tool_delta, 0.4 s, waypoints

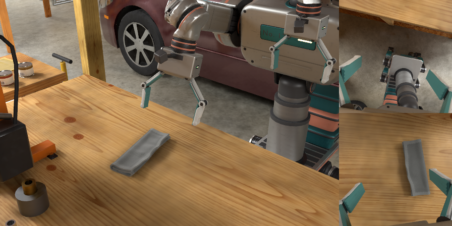R -10 503 902, -21 96 -18, -88 -10 46, 144. L 368 445 1031, 0 100 0, -74 0 68, 144. Camera 1552, -1 48 88, 100 2 0

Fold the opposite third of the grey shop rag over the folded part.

done
